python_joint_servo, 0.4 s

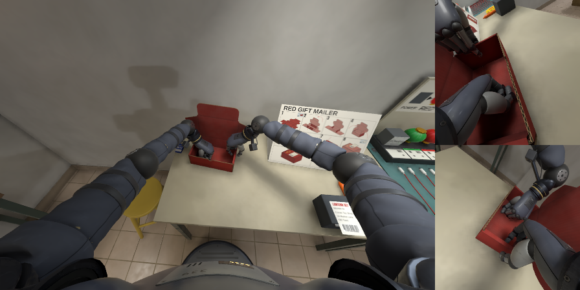R joints 61 30 -76 76 84 -58 -39, 564 -89 845, -2 -11 -99, 23 97 -11, 11, tips 15 29 124, 15 65 125, 7 44 71, -10 41 63, -21 40 57. L joints 60 3 -65 24 91 -78 -82, 568 68 770, -20 13 -97, 12 99 10, 0, tips 35 -66 99, 21 -42 64, 5 -40 64, -10 -37 59, -22 -37 55. Torso joints 734. Base. Head 0 50. Camera 121 -1 1442, 65 0 -76, 0 -100 0
right.servo_j([1.060, 0.521, -1.319, 1.325, 1.473, -1.010, -0.677])
right.gripper.move(0.011)
right.move_thumb(0.015, 0.029, 0.124)
right.move_index(0.015, 0.065, 0.125)
right.move_middle(0.007, 0.044, 0.071)
right.move_ring(-0.010, 0.041, 0.063)
right.move_little(-0.021, 0.040, 0.057)
left.servo_j([1.039, 0.056, -1.127, 0.414, 1.581, -1.355, -1.437])
left.gripper.move(0.000)
left.move_thumb(0.035, -0.066, 0.099)
left.move_index(0.021, -0.042, 0.064)
left.move_middle(0.005, -0.040, 0.064)
left.move_ring(-0.010, -0.037, 0.059)
left.move_little(-0.022, -0.037, 0.055)
torso.move(0.734)
base.move(0.000, 0.000, 0.000)
head.move(0.002, 0.874)

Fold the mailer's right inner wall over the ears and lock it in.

right.servo_j([0.999, 0.498, -1.307, 1.245, 1.492, -0.957, -0.767])
right.move_thumb(0.015, 0.028, 0.124)
right.move_middle(0.007, 0.043, 0.074)
right.move_ring(-0.010, 0.040, 0.065)
right.move_little(-0.021, 0.039, 0.059)
left.servo_j([1.054, -0.027, -1.133, 0.225, 1.570, -1.328, -1.533])
left.move_thumb(0.029, -0.046, 0.117)
left.move_little(-0.021, -0.038, 0.055)
torso.move(0.733)
head.move(0.003, 0.872)
